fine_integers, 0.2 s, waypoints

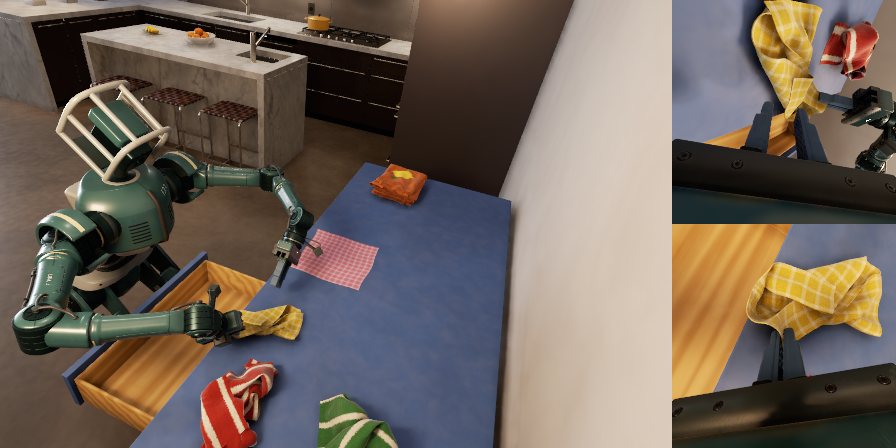R 515 -173 888, 0 58 -82, 77 52 37, 2. L 541 15 919, 0 -76 -65, 1 -65 76, 25. Base. Camera 952 -758 1761, -25 78 -57, 93 37 10
51462,-17285,88801,-11726,-25080,-7942,195,54106,1476,91932,22740,87,-19,2545,0,0,0

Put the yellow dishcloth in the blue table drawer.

51479,-17216,88727,-11654,-25142,-8038,218,54188,972,91633,22851,83,7,2545,-4,0,0
